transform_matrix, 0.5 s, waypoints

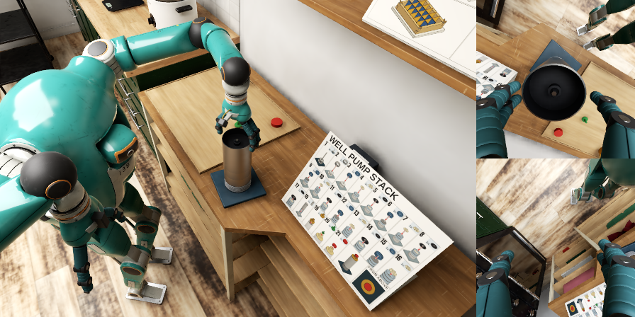R 254 -360 1135, 0 -1 -100, 0 100 -1, 126, tips 0 -75 146, 12 74 147, -12 74 147. L 480 72 1043, 0 0 -100, -89 46 -1, 108, tips 0 63 146, 12 -61 147, -12 -62 147. Base. Camera 558 -613 1730, -7 66 -75, 99 10 -1
right matrix: -1.000 0.003 0.001 0.254 0.003 1.000 -0.006 -0.360 -0.001 -0.006 -1.000 1.135; gripper: 0.126; thumb: 0.000 -0.075 0.146; index: 0.012 0.074 0.147; middle: -0.012 0.074 0.147
left matrix: -0.458 -0.889 0.004 0.480 -0.889 0.458 -0.005 0.072 0.002 -0.006 -1.000 1.043; gripper: 0.108; thumb: 0.000 0.063 0.146; index: 0.012 -0.061 0.147; middle: -0.012 -0.062 0.147
base: 0.000 0.000 0.000

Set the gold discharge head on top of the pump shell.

left matrix: 0.180 -0.984 0.009 0.472 -0.984 -0.180 -0.009 0.134 0.011 -0.007 -1.000 1.063; gripper: 0.076; thumb: 0.000 0.050 0.146; index: 0.012 -0.040 0.147; middle: -0.012 -0.041 0.147
